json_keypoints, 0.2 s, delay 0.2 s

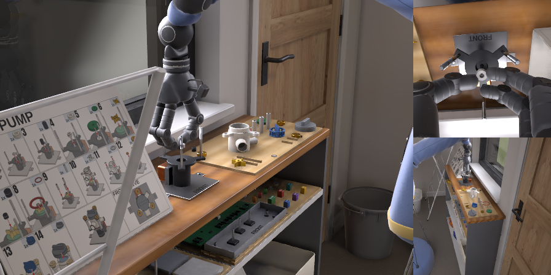R 649 208 961, 0 -1 -100, 9 100 -1, 6, tips 0 -17 159, 15 15 161, -15 8 159. Camera -175 1274 1427, 54 -78 -32, -82 -57 0
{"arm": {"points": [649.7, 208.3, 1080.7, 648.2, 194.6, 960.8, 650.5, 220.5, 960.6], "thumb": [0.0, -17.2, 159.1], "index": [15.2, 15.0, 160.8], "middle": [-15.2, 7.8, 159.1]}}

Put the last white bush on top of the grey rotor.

{"arm": {"points": [649.6, 207.8, 1063.8, 648.5, 197.1, 943.8, 650.3, 217.1, 943.7], "thumb": [0.0, -14.0, 157.5], "index": [15.2, 9.8, 158.5], "middle": [-15.2, 7.7, 159.1]}}
